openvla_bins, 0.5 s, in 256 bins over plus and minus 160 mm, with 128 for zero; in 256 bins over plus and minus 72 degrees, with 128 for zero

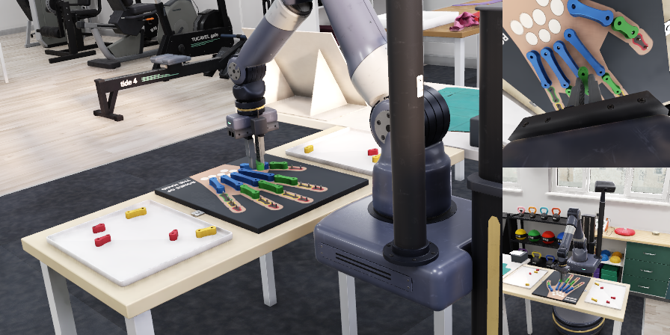R 12 -13 1630, 10 94 32, 89 -23 39, 10. Base. Camera 1375, -10 -94 -32

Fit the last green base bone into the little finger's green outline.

75 161 79 128 138 132 0 128 128 128
